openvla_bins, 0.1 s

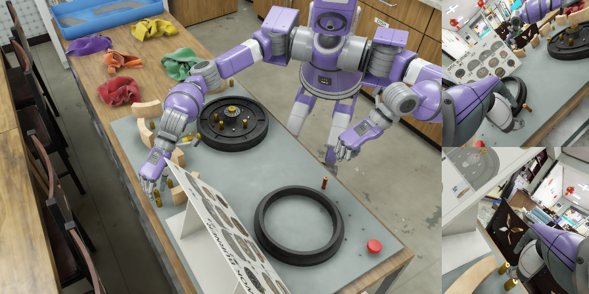R -192 136 1105, -6 80 60, -54 48 -69, 19, tips 15 24 124, 14 71 127, 6 43 74, -10 40 66. L 372 26 1082, 5 69 73, 94 -27 20, 15, tips 15 -26 125, 16 -68 125, 7 -43 74, -10 -40 66. Base. Camera 967, -4 -69 -73

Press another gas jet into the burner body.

128 128 129 128 128 128 50 128 128 128 128 128 128 128 128 128 128 128 128 128 128 128 128 128 128 40 128 128 128 128 128 128 128 128 128 128 128 128 128 128 128
